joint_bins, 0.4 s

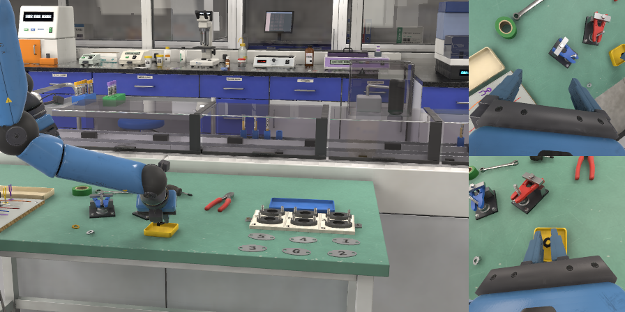R joints 23 0 72 54 -61 90, 502 -223 44, 55 53 -64, 69 -72 0, 19. L joints -15 -16 121 2 -82 -171, 405 121 169, 37 -14 -92, -12 -99 10, 94. Torso joints 761. Camera -504 -1473 572, 70 68 -22, 70 -71 1

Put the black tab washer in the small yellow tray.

129 129 125 129 128 126 30 128 128 128 128 128 128 255 128
